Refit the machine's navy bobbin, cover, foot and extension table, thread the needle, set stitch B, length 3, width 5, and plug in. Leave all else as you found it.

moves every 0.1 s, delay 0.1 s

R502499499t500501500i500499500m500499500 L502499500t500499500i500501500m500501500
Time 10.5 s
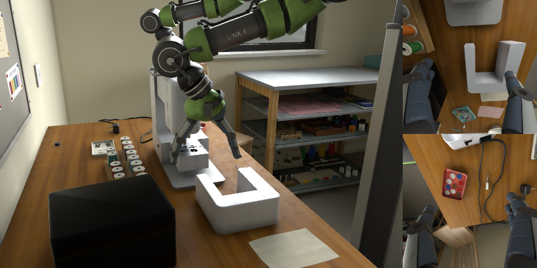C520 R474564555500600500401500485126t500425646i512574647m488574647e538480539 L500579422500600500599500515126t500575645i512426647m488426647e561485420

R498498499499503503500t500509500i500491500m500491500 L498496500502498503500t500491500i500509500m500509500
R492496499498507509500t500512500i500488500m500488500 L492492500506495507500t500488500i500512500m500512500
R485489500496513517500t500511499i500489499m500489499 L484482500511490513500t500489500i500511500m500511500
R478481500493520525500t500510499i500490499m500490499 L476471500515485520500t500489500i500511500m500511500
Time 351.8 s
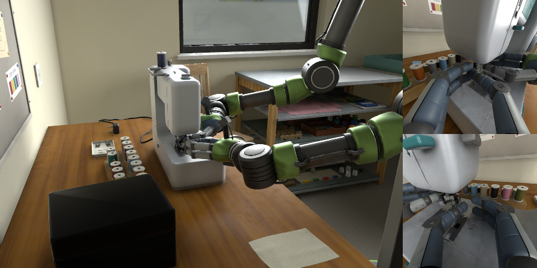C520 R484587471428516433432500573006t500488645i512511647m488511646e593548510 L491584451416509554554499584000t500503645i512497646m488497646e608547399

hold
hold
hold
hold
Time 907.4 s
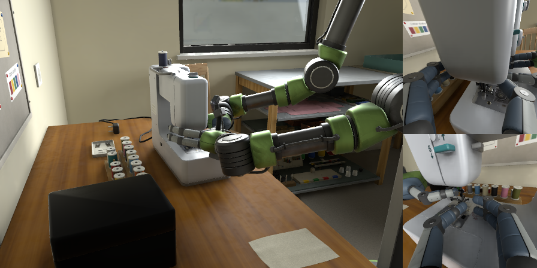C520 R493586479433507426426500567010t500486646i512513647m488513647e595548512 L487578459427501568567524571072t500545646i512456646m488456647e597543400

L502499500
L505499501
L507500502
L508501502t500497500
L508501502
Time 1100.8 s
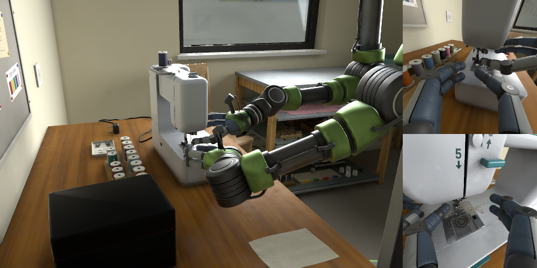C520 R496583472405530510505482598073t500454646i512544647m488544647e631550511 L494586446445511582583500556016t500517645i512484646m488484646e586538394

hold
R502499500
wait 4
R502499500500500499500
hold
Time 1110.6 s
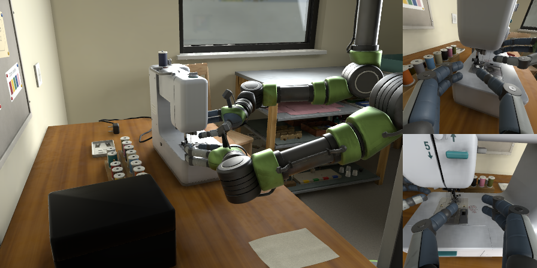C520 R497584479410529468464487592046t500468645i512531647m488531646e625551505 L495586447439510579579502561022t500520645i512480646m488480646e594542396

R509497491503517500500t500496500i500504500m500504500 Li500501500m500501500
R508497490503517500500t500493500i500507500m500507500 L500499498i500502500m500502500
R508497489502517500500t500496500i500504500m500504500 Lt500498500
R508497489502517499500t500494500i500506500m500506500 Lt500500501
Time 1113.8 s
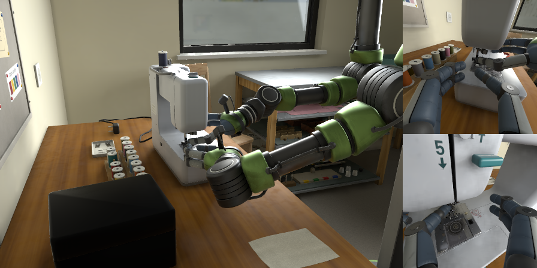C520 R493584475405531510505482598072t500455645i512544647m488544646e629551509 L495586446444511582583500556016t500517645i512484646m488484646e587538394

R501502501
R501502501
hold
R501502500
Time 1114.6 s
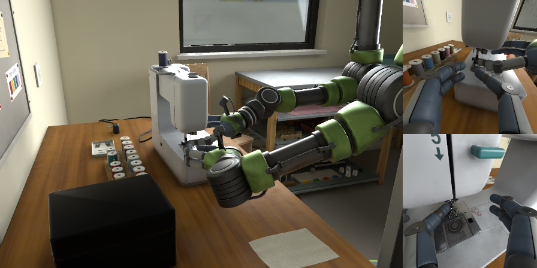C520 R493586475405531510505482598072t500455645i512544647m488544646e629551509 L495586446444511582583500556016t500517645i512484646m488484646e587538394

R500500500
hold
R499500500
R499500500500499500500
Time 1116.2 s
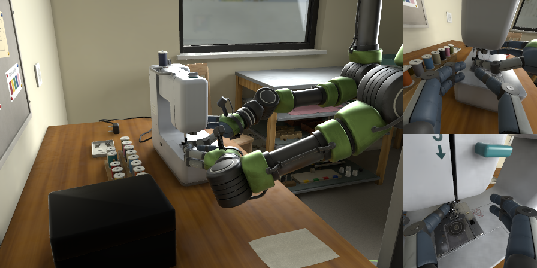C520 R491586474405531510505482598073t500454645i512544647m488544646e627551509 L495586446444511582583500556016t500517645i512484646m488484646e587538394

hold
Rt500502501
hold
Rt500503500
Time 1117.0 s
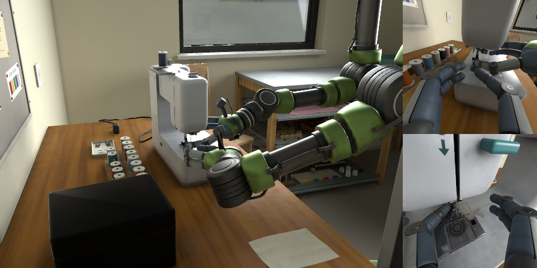C520 R491587474406531511505482598073t500454646i512544647m488544646e627551509 L495586446444511582583500556016t500517645i512484646m488484646e587538394

R501498500
R502497498500499500500
R502496499
R503496500
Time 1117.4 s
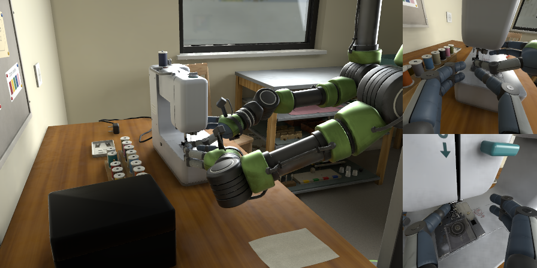C520 R491586473406531511505482598073t500455646i512544647m488544646e627551509 L495586446444511582583500556016t500517645i512484646m488484646e587538394

R504495501
R504495501
R504495502
R504495502t500499500
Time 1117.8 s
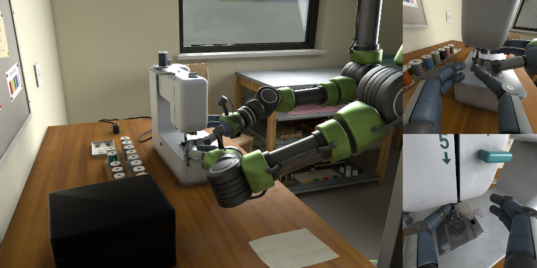C520 R492585474405531510504482598071t500456646i512544647m488544646e628551509 L495586446444511582583500556016t500517645i512484646m488484646e587538394

Rt500498500
hold
hold
R501499501
hold
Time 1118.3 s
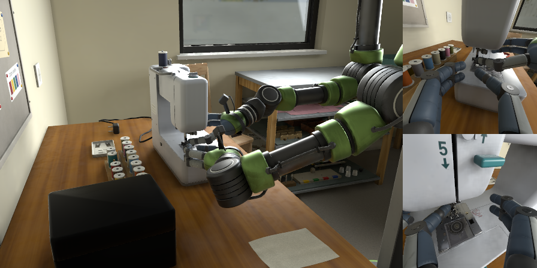C520 R493584474405531510504482598072t500455646i512544647m488544646e629551509 L495586446444511582583500556016t500517645i512484646m488484646e587538394

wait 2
R500500501
R500501502
R500502503
R500503502
R500503501
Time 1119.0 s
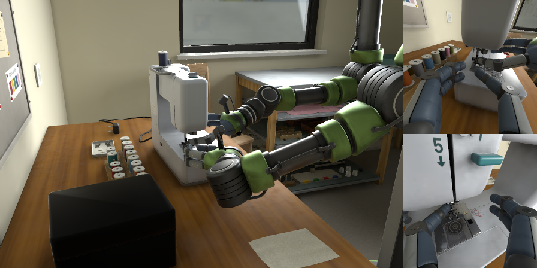C520 R493585475405531510504482598072t500455646i512544647m488544646e629551509 L495586446444511582583500556016t500517645i512484646m488484646e587538394

R500503501
R500502500
R499501500
R499501499
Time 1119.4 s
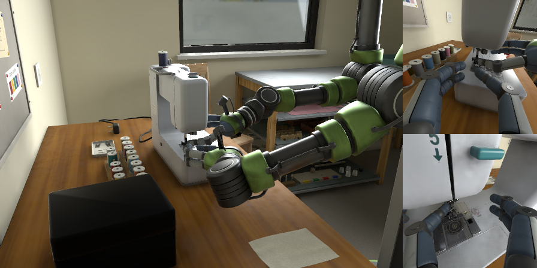C520 R492585475405531510504482598073t500454646i512544647m488544646e628551509 L495586446444511582583500556016t500517645i512484646m488484646e587538394

R498501499
R498502498
R498502498t500500499
R498502498
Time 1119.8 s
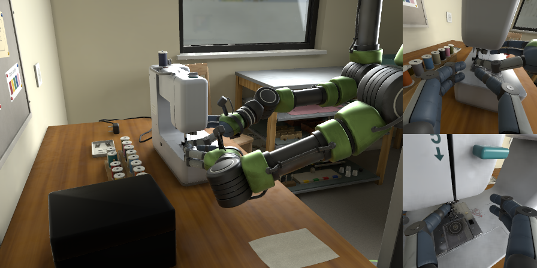C520 R492586474405531510504482598073t500454646i512544647m488544646e628551509 L495586446444511582583500556016t500517645i512484646m488484646e587538394

R499502499
R500501499t500502500
R501499499
R501498498
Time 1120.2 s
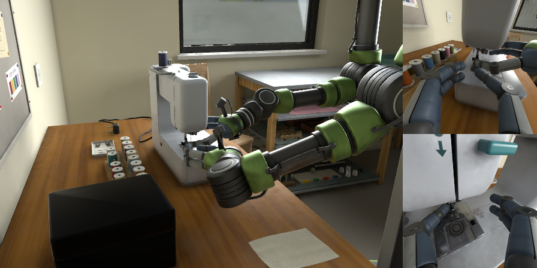C520 R491586474405531510504482598074t500453645i512544647m488544646e627551509 L495586446444511582583500556016t500517645i512484646m488484646e587538394

hold
R502497499t500502501
R503496500
R504495501
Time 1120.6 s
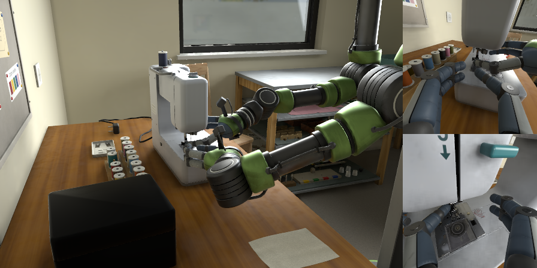C520 R491586473405531510504482598072t500455645i512544647m488544646e627551509 L495586446444511582583500556016t500517645i512484646m488484646e587538394

R504495502
R504496503
R503498505t500499500
R503500504
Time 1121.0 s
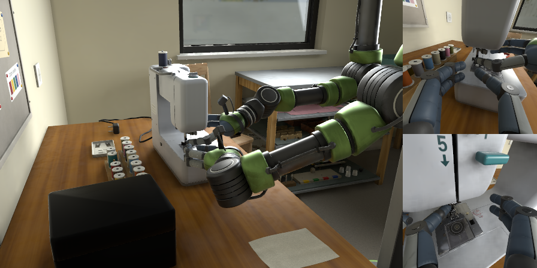C520 R492585474405531510504482598071t500456646i512544647m488544646e628551509 L495586446444511582583500556016t500517645i512484646m488484646e587538394

R502502503
R501502502
R500502501
hold
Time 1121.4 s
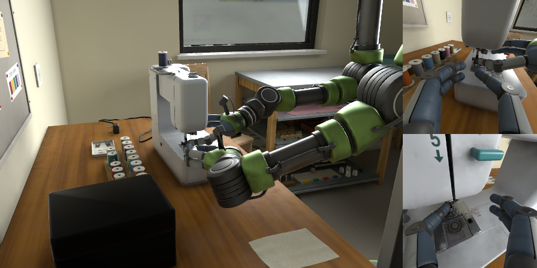C520 R493585475405531510504482598072t500455646i512544647m488544646e629551509 L495586446444511582583500556016t500517645i512484646m488484646e587538394

R499501500
R498501499
R498501499t500500499
R498501498
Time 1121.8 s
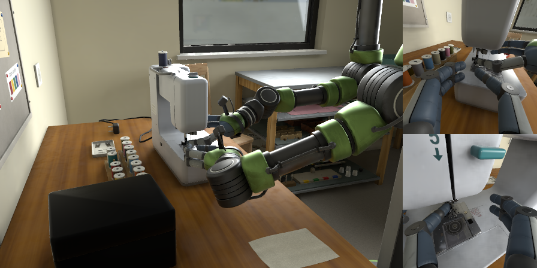C520 R492586475405531510504482598073t500454646i512544647m488544646e628551509 L495586446444511582583500556016t500517645i512484646m488484646e587538394

R498502498
R498502498
hold
R499501499
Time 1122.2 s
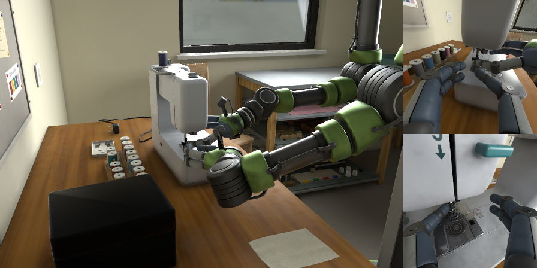C520 R491586474405531510504482598074t500454645i512544647m488544646e627551509 L495586446444511582583500556016t500517645i512484646m488484646e587538394

R500500498t500502501
R501499498
R502498498
R502496499
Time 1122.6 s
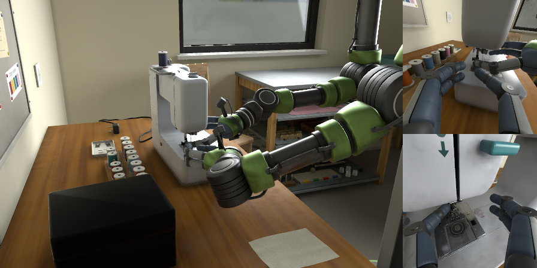C520 R491586473405531510504482598073t500454646i512544647m488544646e627551509 L495586446444511582583500556016t500517645i512484646m488484646e587538394

R503496500
R503495501
R504496502
R504496504t500499500
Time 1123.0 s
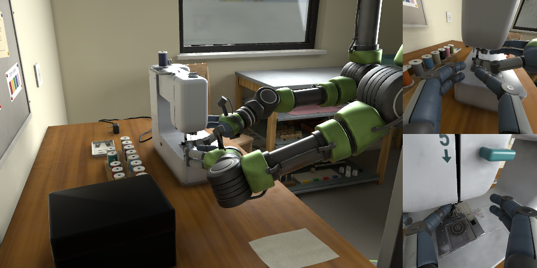C520 R492585473405531510504482598072t500455646i512544647m488544646e627551509 L495586446444511582583500556016t500517645i512484646m488484646e587538394

R504497505
R503499504
R502502503
R501503502
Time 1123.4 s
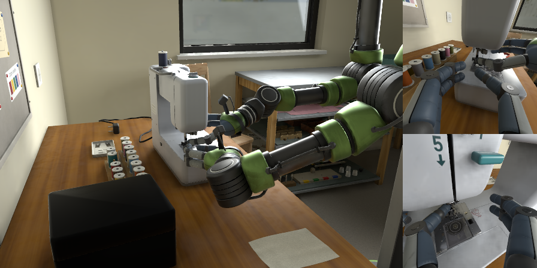C520 R493585475405531510504482598073t500454646i512544647m488544646e628551509 L495586446444511582583500556016t500517645i512484646m488484646e587538394

hold
R499501500
R499501499
R498501499t500501500
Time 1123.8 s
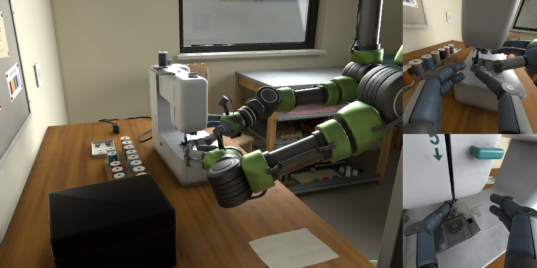C520 R492585475405531510504482598073t500454646i512544647m488544646e628551509 L495586446444511582583500556016t500517645i512484646m488484646e587538394

R498501499
R498501499
R498502499
R498502498
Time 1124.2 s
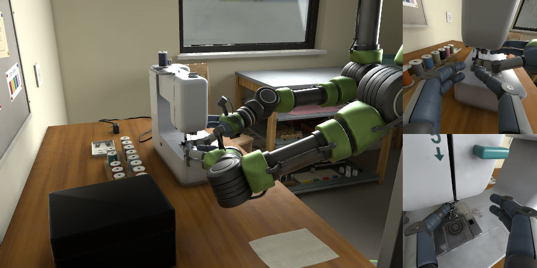C520 R492586474405531510504482598073t500454646i512544647m488544646e628551509 L495586446444511582583500556016t500517645i512484646m488484646e587538394

hold
hold
R500500498
R501499498t500502499
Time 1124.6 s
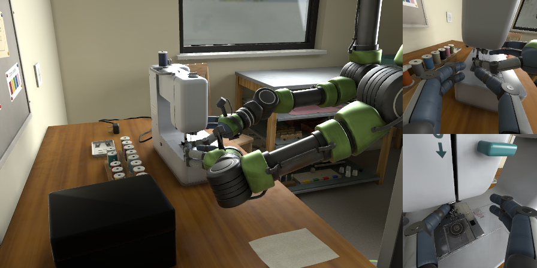C520 R491586474405531510504482598073t500454646i512544647m488544646e627551509 L494586446444511582583500556016t500517645i512484646m488484646e587538394

R501498498
hold
Rt500501500
hold
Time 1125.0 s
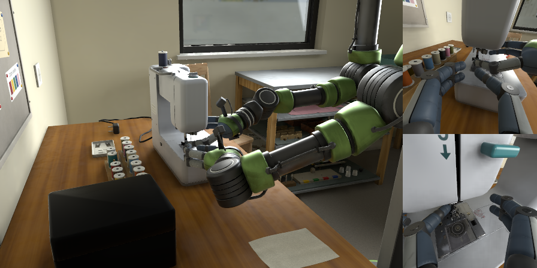C520 R491586473405531510504482598072t500455645i512544647m488544646e627551509 L495586446444511582583500556016t500517645i512484646m488484646e587538394

hold
R503498499
R505496497t500500501
R506495496
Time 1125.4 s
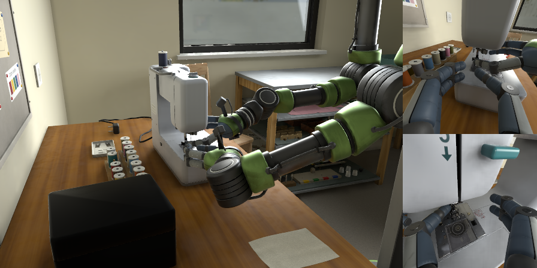C520 R491586473405531510504482598072t500455645i512544647m488544646e627551509 L495586446444511582583500556016t500517645i512484646m488484646e587538394

R506494496t500499500
R507494497
R509495498
R511495499
